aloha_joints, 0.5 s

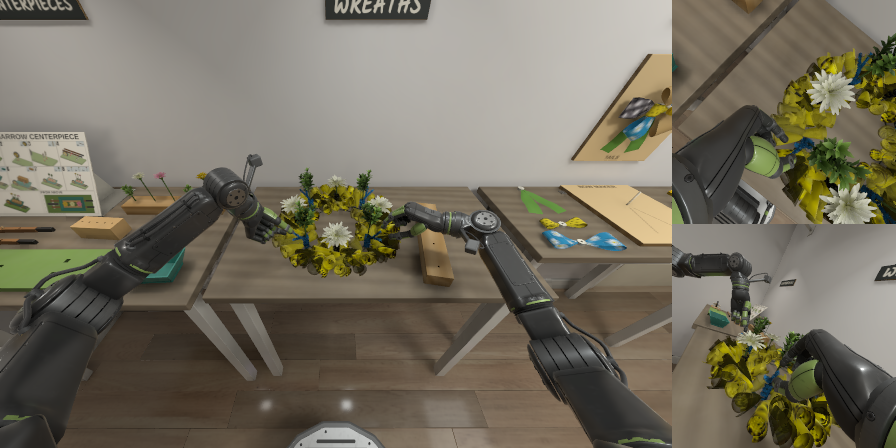R joints 39 32 -21 73 114 -66 -60, 566 -149 116, 12 71 -69, 38 61 69, 9, tips 15 29 124, 15 65 125, 7 43 74, -10 40 66, -21 39 59. L joints 63 38 -54 95 61 -88 120, 566 142 114, 12 -71 -70, -45 -67 60, 10, tips 15 -29 124, 15 -65 125, 7 -44 74, -10 -40 66, -22 -39 60. Torso joints 406. Base. Camera 107 0 543, 75 0 -66, 0 -100 0
[1.096, 0.669, -0.934, 1.666, 1.061, -1.528, 2.087, 0.11, 0.015, -0.029, 0.124, 0.015, -0.065, 0.125, 0.007, -0.044, 0.074, -0.010, -0.040, 0.066, -0.022, -0.039, 0.060, 0.684, 0.567, -0.370, 1.274, 1.993, -1.146, -1.049, 0.10, 0.015, 0.029, 0.124, 0.015, 0.065, 0.125, 0.007, 0.043, 0.074, -0.010, 0.040, 0.066, -0.021, 0.039, 0.059, 0.406, 0.000, 0.000, 0.000]

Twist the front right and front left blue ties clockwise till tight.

[1.129, 0.618, -0.926, 1.593, 1.112, -1.643, 2.202, 0.11, 0.015, -0.029, 0.124, 0.015, -0.065, 0.126, 0.007, -0.044, 0.074, -0.010, -0.040, 0.065, -0.022, -0.039, 0.060, 0.898, 0.450, -0.394, 0.907, 2.031, -1.584, -1.642, 0.10, 0.015, 0.029, 0.124, 0.015, 0.063, 0.125, 0.007, 0.043, 0.074, -0.010, 0.040, 0.066, -0.022, 0.039, 0.059, 0.406, 0.000, 0.000, 0.000]
